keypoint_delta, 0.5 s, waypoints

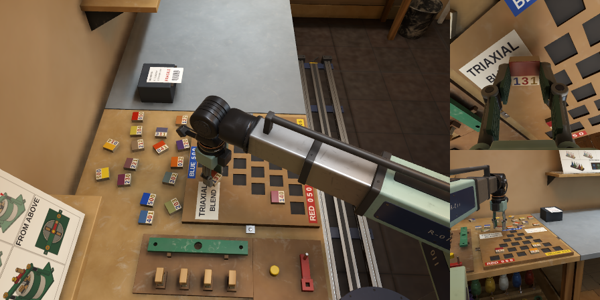R -30 774 503, 0 100 0, 56 1 83, 35. Base. Camera 842, 0 80 60, 100 0 0

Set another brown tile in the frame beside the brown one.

R637510513525500501478499500 B500499500
